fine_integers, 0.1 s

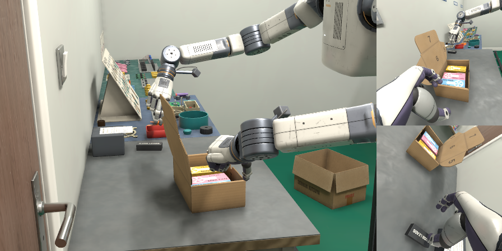R 600 -344 122, 25 -3 -97, 14 99 0, 59, tips 15 10 124, 24 84 125, 7 84 125, -10 40 66, -22 39 60. L 447 236 153, -21 -51 -84, -66 71 -26, 57, tips 14 -11 124, 23 -82 126, 6 -83 125, -10 -40 67, -21 -39 60. Base. Camera 644 1303 582, -8 -95 -28, -100 9 -2
59993,-34421,12224,1975,28763,-239,5926,1506,957,12435,2381,8366,12538,665,8401,12490,-982,4027,6607,-2166,3941,5976,44678,23564,15316,8974,-25379,5967,5701,1442,-1051,12446,2349,-8231,12563,647,-8273,12519,-999,-4023,6656,-2092,-3926,5980,0,0,0

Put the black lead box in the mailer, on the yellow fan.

62821,-36984,8789,2663,28707,-382,5990,1515,964,12435,2375,8317,12538,661,8349,12486,-985,4051,6620,-2144,3920,5918,44717,23593,15290,8970,-25370,5969,5712,1450,-1032,12445,2346,-8252,12563,642,-8254,12521,-1008,-4024,6667,-2146,-3907,5967,0,-5,0
